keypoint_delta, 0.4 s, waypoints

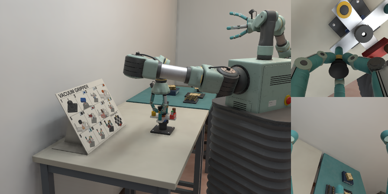R 500 -23 1655, -91 7 41, 40 -12 91, 142, tips 0 -82 147, 71 41 147, -71 41 147. L 80 404 1363, 0 100 0, 53 0 85, 15, tips 0 14 146, 13 -8 146, -15 -8 146. Base. Camera 538, 0 24 97, 100 -1 0

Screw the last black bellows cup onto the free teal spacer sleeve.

R500500500500500500500500500 L501502499502500468498500532t499489495i486508492m516508491 B500500500
